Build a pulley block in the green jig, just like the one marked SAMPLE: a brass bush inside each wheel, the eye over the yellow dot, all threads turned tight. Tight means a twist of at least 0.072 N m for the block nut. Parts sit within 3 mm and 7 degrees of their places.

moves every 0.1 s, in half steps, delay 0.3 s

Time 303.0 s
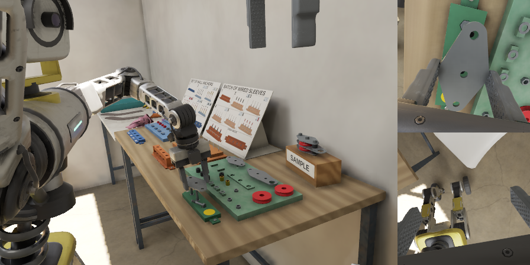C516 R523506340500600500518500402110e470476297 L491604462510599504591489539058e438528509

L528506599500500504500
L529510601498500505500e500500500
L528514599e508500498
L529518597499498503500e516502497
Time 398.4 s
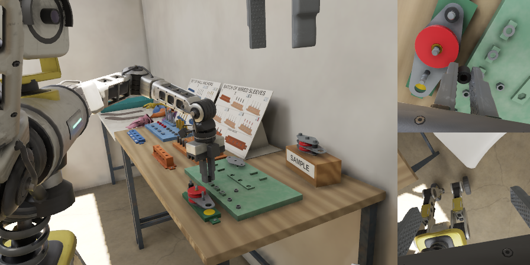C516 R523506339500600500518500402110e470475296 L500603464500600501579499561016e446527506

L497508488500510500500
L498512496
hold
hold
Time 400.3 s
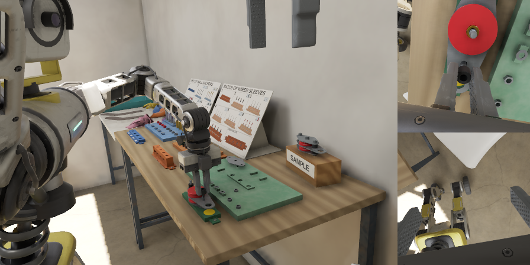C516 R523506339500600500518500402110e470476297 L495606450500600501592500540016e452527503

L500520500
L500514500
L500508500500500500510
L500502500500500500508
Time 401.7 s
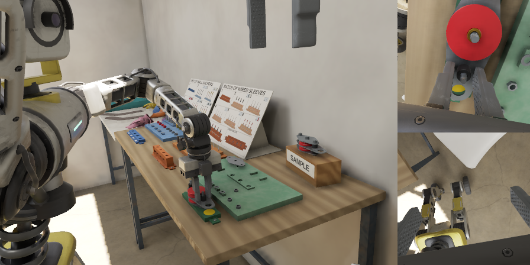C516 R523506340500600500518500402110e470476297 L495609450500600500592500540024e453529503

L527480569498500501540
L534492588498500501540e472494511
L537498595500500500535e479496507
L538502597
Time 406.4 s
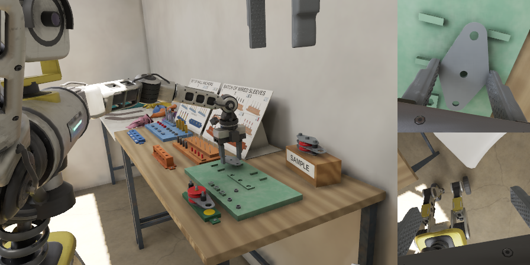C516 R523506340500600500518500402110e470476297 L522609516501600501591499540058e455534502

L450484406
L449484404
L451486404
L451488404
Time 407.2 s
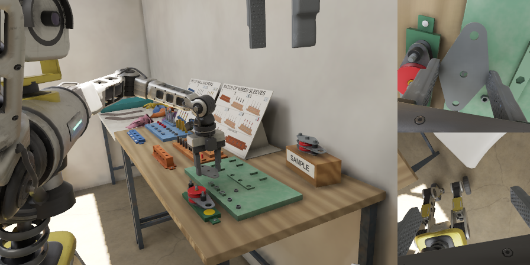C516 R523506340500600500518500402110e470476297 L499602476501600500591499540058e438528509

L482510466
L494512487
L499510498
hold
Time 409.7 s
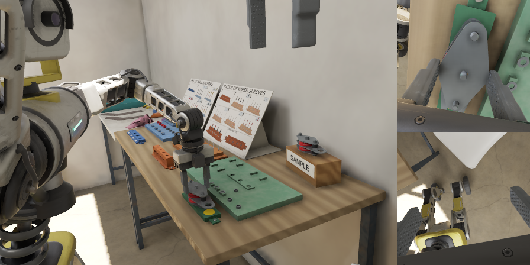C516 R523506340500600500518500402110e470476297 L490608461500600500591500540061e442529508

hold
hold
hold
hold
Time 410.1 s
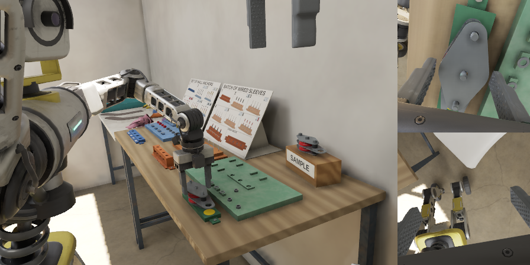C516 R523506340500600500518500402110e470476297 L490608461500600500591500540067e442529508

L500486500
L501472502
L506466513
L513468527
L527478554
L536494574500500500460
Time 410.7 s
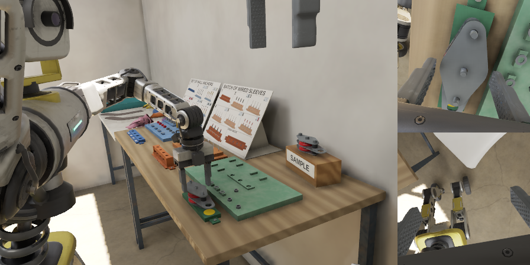C516 R523506339500600500518500402110e470476297 L490606461500600500592500540067e441529508

L539512581500498500460
L535524576501498502477
L524530553e510502498
L514530526
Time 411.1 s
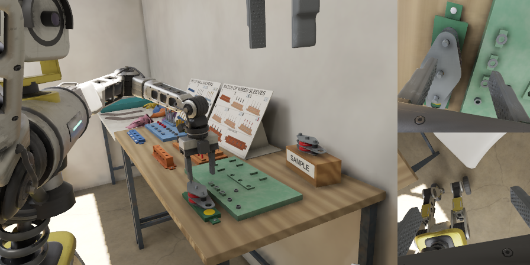C516 R523506339500600500518500402110e470476297 L495601469500600500592500540064e438528509

L504524509
L501516502
L500508500
hold
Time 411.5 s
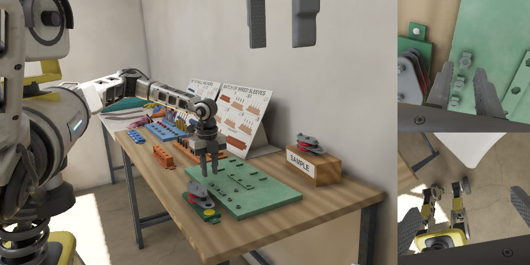C516 R523506340500600500518500402110e470476297 L502607482499600500591500541026e439529509

hold
hold
L499508498
L499516498
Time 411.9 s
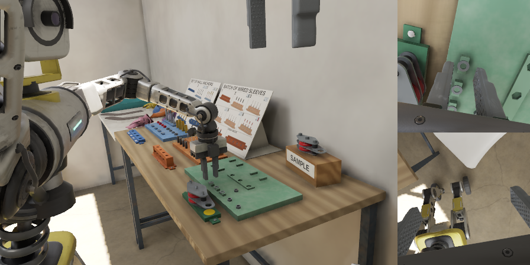C516 R523506339500600500518500402110e470476297 L502609483500600501591500541026e440530509

L500520500
L500520500
L500514500
L500508500
L500504500
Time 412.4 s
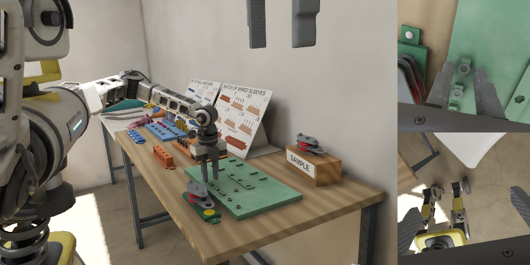C516 R523506339500600500518500402110e470476297 L502611483500600501591500541026e440531509

hold
hold
L500500500499500498474
hold
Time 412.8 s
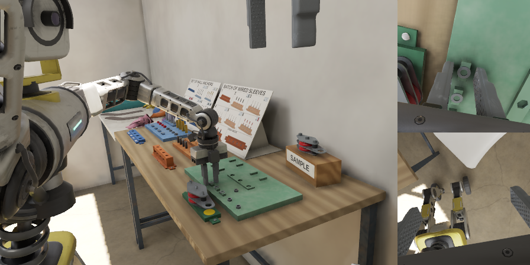C516 R523506339500600500518500402110e470476297 L502614482500600500591500541026e441531509

L500500500500500500500
hold
hold
hold
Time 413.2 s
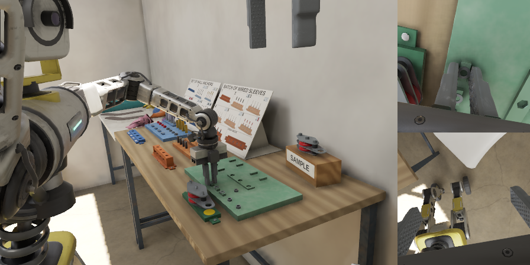C516 R523506339500600500518500402110e470476297 L502614482500600500591500541015e440531509

L497486499
L494472496
L477456484
L459448468500502500500
L445456457
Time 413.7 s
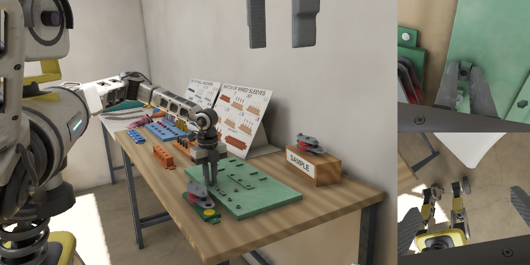C516 R523506340500600500518500402110e470476297 L502613482500600500591500541015e440531509

L439472453
L450490464
L467502476
L485510487
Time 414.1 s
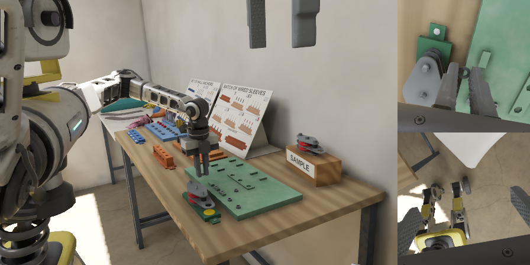C516 R523506340500600500518500402110e470476297 L496604478501600500591499540015e433529511

L496512495
L500510500498502501500
hold
L500500500500500500500
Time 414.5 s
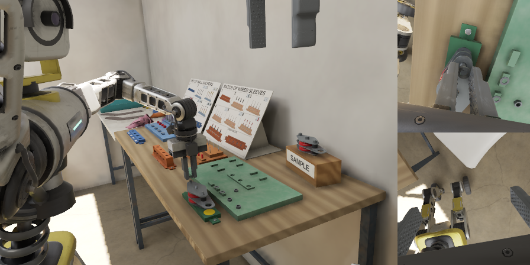C516 R523506339500600500518500402110e470476297 L486603471500600501591500540015e429530512

hold
hold
L500502500
L500504500
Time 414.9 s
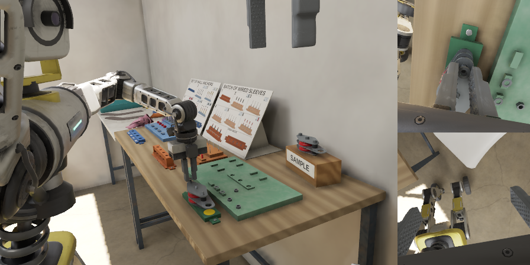C516 R523506340500600500518500402110e470476297 L486604471500600500592500540015e429531512

L500508500
L501510502
L498512501e504496498
L500510500
L500504500
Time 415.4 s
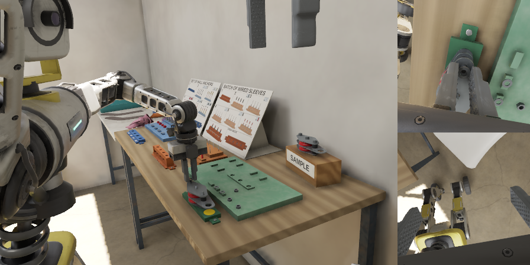C516 R523506340500600500518500402110e470476297 L486605471500600500592500540015e429531512

L500502500
hold
hold
L500500500500500500510
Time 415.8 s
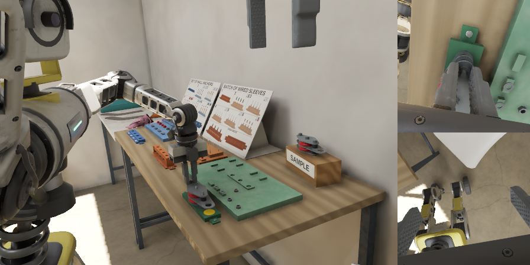C516 R523506339500600500518500402110e470476297 L486607471500600500592500540015e430530511

L500500500500500500509
hold
hold
hold
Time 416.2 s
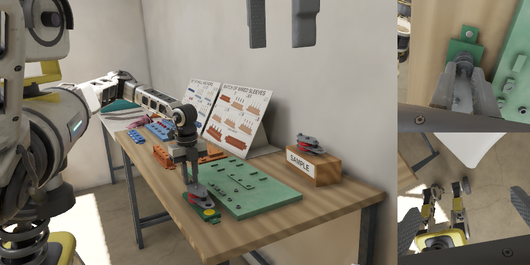C516 R523506340500600500518500402110e470476297 L486607471500600500592500540025e430530511

hold
L500486500
L505472502
L530472504
L558482506500500500503
L579500510
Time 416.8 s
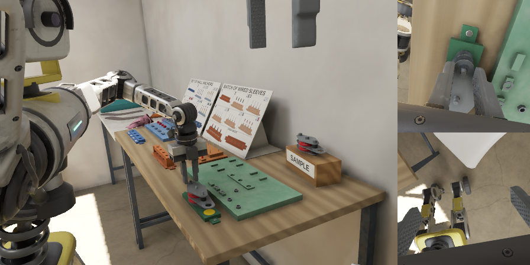C516 R523506340500600500518500402110e470476297 L486606471500600500592500540024e430530511

L587516513500498500500
L564526510
L533530505
L512526501e515504495
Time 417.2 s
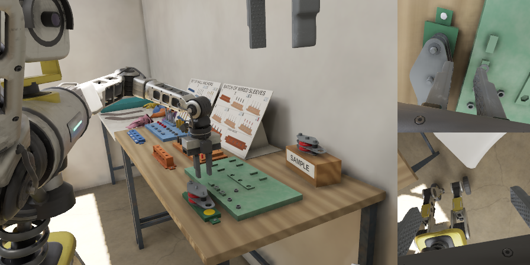C516 R523506339500600500518500402110e470476297 L497602472500600500592500540027e438528509

Re500500500 L504518500e507498497
hold
hold
hold
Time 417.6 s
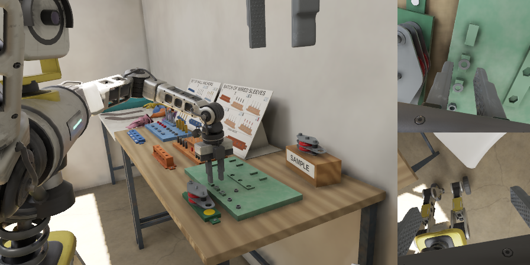C516 R523506340500600500518500402110e470475296 L506608473500600500591500541027e446529506

L498500501
L498502501
L498510501
L498518501
L500522500
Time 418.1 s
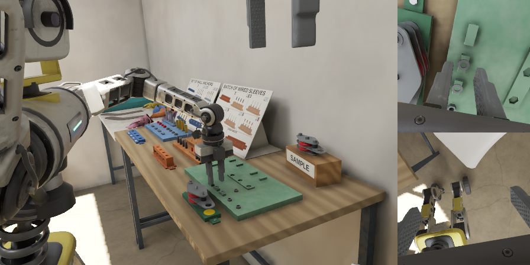C516 R523506340500600500518500402110e470476297 L506609473500600500591500541027e447529506

L500520500
L501514502
L501508502
L500504500
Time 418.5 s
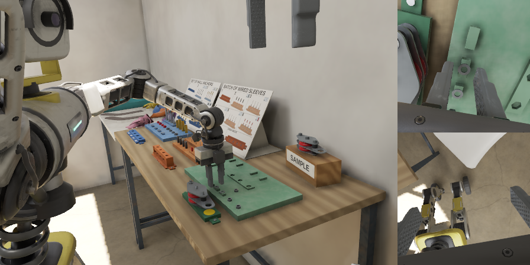C516 R523506340500600500518500402110e470476297 L506612473500600500591500541027e447530506

hold
hold
L500500500500500500473
hold
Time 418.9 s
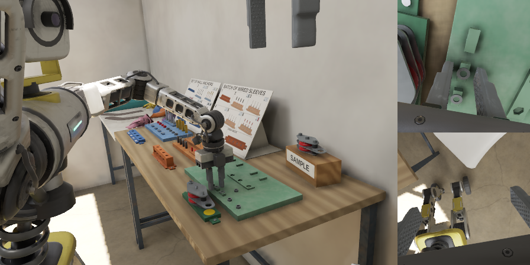C516 R523506340500600500518500402110e470476297 L506614474500600500591500541027e448531506

hold
hold
hold
hold
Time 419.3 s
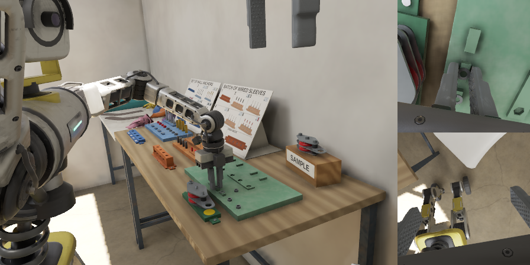C516 R523506339500600500518500402110e470476297 L506614474500600500591500541015e448531506

L499486498
L496470495
L478454481
L461446467
L448456454
L441474448500502500500
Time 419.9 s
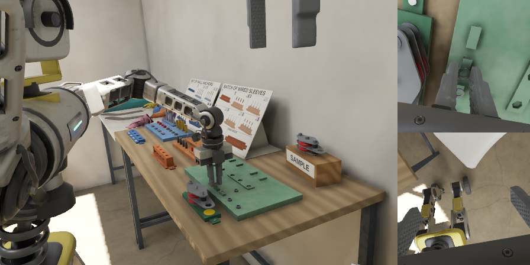C516 R523506340500600500518500402110e470476297 L505610473500600500591500541015e447530506

L449492457
L468504473
L485512487
L496512495
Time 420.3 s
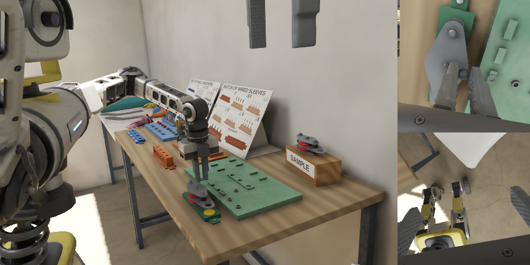C516 R523506339500600500518500402110e470476297 L493602463501600500592499540015e441528508

L499508498
hold
hold
hold
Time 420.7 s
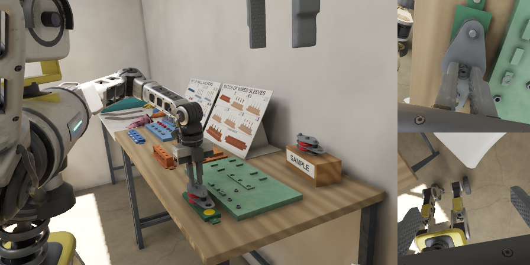C516 R523506340500600500518500402110e470476297 L490604461500600500592500540015e440528509

L501502502
L501504502
L500508500e505494497
L500510500
L500510500
L500510500
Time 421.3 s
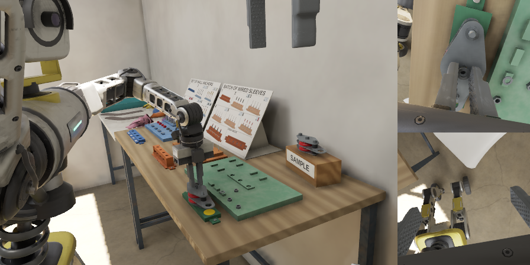C516 R523506339500600500518500402110e470476297 L490605461500600500592500540015e440529509

L500506500
hold
hold
L500500500500500500510
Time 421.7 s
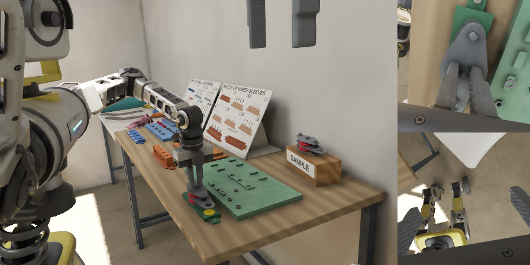C516 R523506339500600500518500402110e470476297 L490606461500600500592500540015e441528508

L500500500500500500509
hold
hold
hold
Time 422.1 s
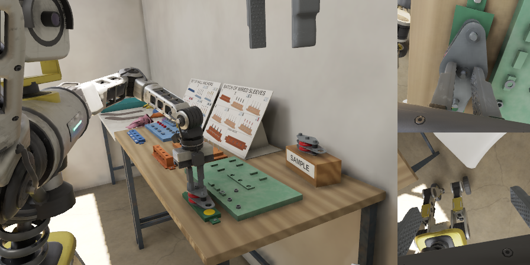C516 R523506339500600500518500402110e470476297 L490607461500600500592500540025e441528508

hold
L502486499
L507474501
L529472506
L553482511501500502503
L577498515501498502500
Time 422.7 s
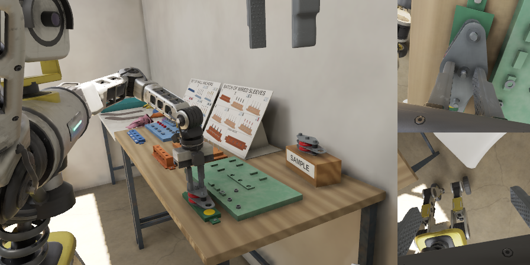C516 R523506339500600500518500402110e470476297 L490607461500600500592500540024e441528508

L584516516
L563528513
L534532506
L512526503
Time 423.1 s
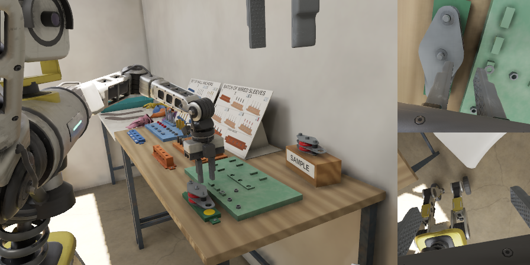C516 R523506340500600500518500402110e470476297 L498602462500600500592500540027e447527506

L501518502
L500508500
hold
hold
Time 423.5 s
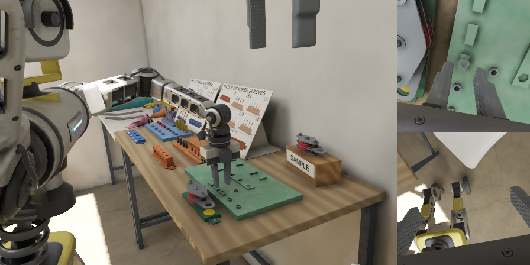C516 R523506340500600500518500402110e470476297 L510608464499600500591500541027e454529502

L500508500
L498516501
L498522501e504504498
L500520500e504502498
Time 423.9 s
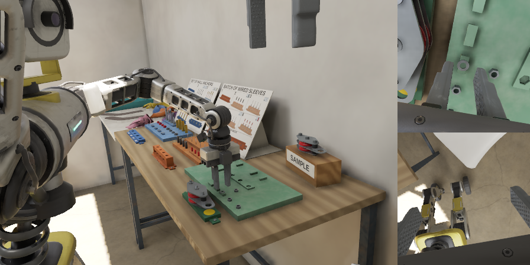C516 R523506339500600500518500402110e470476297 L510609464500600501591500541027e454529502

L502514499e502500499
L500508500
hold
L500500500
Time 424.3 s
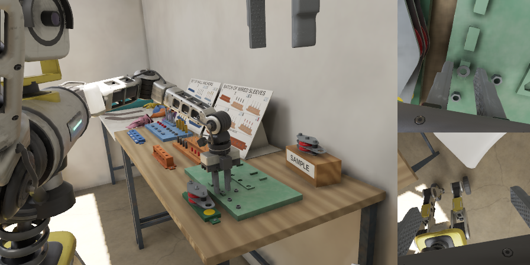C516 R523506340500600500518500402110e470476297 L510613464500600500591500541027e455530502

L500502500499500498473
hold
L500500500
hold
hold
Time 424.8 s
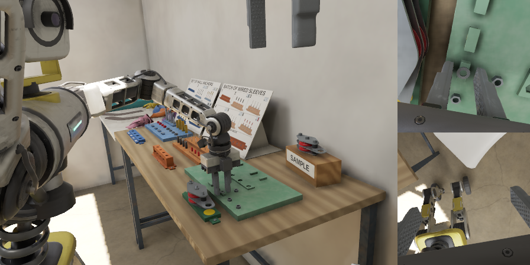C516 R523506339500600500518500402110e470476297 L510614464500600500591500541021e455531502

hold
L497486499
L495468494
L481452478
L463448462
L448458449
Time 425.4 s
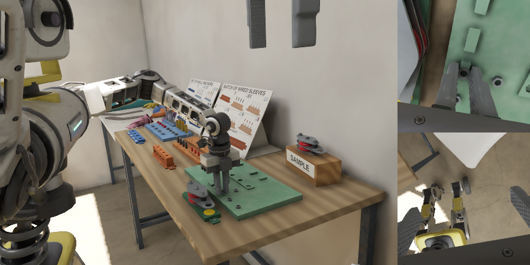C516 R523506340500600500518500402110e470476297 L510613464500600500591500541015e455530502

L443474443501502502500
L454492453
L471504470
L484512485498500501500
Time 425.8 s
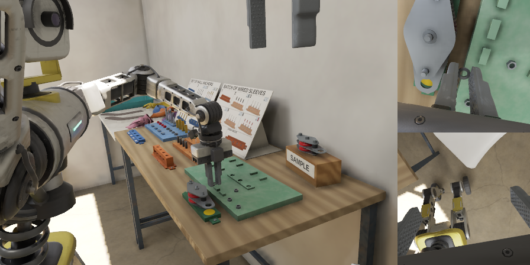C516 R523506339500600500518500402110e470476297 L502603457501600500591499541015e451527504

L496512495
L499508498
L500504500
hold
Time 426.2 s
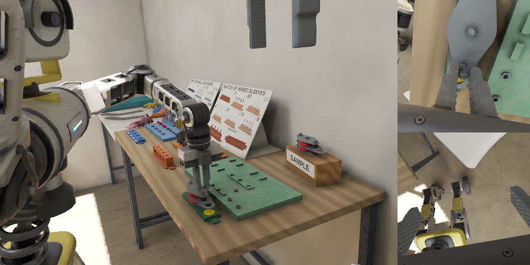C516 R523506339500600500518500402110e470476297 L495603450500600501592500540015e452527504

hold
L500502500
L500504500
L500506500e506496495
L500510500
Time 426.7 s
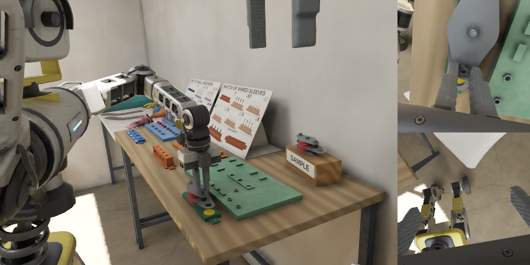C516 R523506340500600500518500402110e470476297 L495604450500600500592500540015e452527504

L500510500
L500510500
L502506499
hold
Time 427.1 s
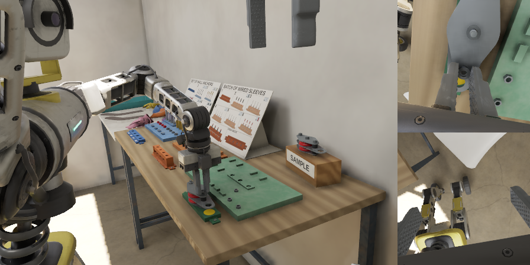C516 R523506339500600500518500402110e470476297 L495605450500600500592500540015e452527503

L500500500
hold
L500500500500500500510
L500500500500500500509
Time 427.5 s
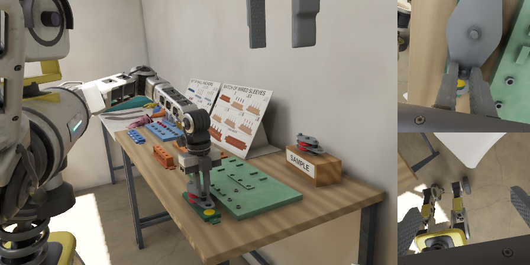C516 R523506339500600500518500402110e470476297 L495607450500600500592500540015e453527503

hold
hold
hold
hold
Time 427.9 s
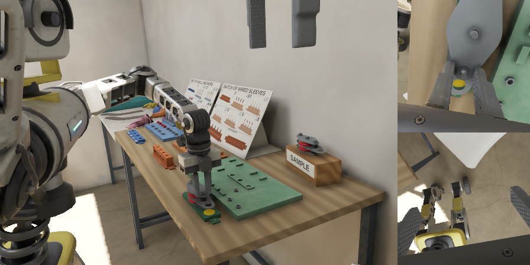C516 R523506339500600500518500402110e470476297 L495607450500600500592500540024e453527503

L500490500500498500500
L503478501500490500500
L514476502500460500500
L525484506500430500500
L537492509500412500500
L544500509500406500500e523498487
L546506510500404500500e527494483
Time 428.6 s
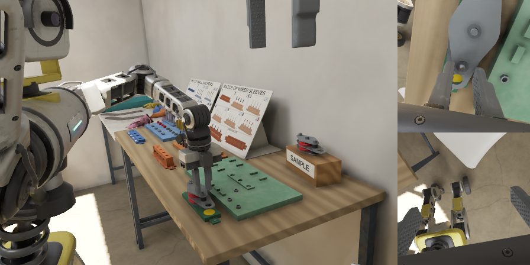C516 R523506339500600500518500402110e470476297 L496603450500600500586500552024e452526503

L549510511502402499500
L547516511502404499500
L540520510499408498500
L528522507499426498500
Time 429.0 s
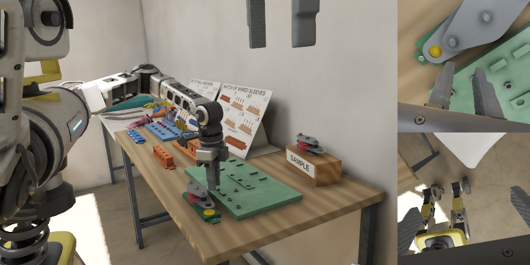C516 R523506340500600500518500402110e470476297 L504603452500600500543500590024e457526501

L517520503502450499500
L507516501502476499500
L500514500500492500500
hold
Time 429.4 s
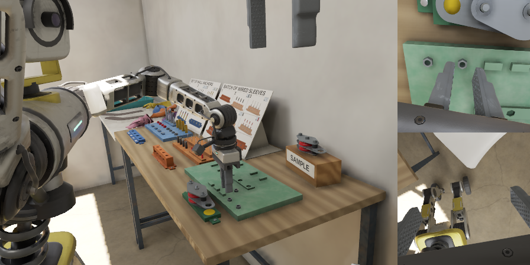C516 R523506340500600500518500402110e470476297 L513607454500600500471500596024e461528498

hold
hold
L502510499
L503518501500498500500
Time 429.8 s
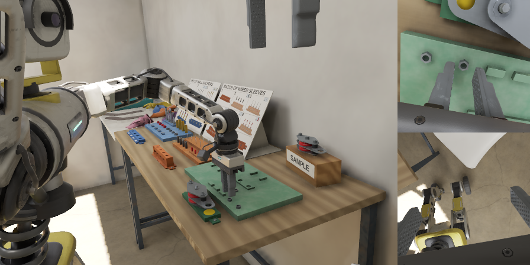C516 R523506340500600500518500402110e470476297 L514610454500600500460500592024e462530497

L501522502
L498522501
L498516501
L500510500
